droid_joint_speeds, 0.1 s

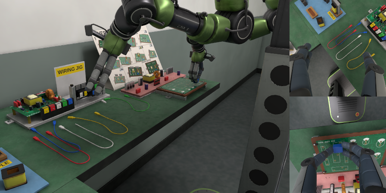R joints -28 -22 107 -34 -103 -64, 284 -174 60, 0 3 -100, 1 100 3, 19, tips 0 -18 145, 12 18 146, -12 18 146. L joints 70 -21 127 45 -95 64, 281 489 214, 30 40 -87, 73 -68 -6, 126, tips 0 75 145, 12 -74 147, -12 -74 147. Torso joints 837. Base. Camera -206 908 418, 56 -74 -37, -80 -60 1

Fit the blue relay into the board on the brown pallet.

[-0.02, 0.02, -0.09, 0.01, 0.05, 0.05, 0.97, 0.000, 0.000, 0.000, 0.000, 0.000, 0.000, 0.000, 0.000, 0.000, 0.00, 0.00, 0.00, 0.00, 0.00, 0.00, 0.00, 0.000, 0.000, 0.000, 0.000, 0.000, 0.000, 0.000, 0.000, 0.000, 0.000, 0.000, 0.000, 0.00]
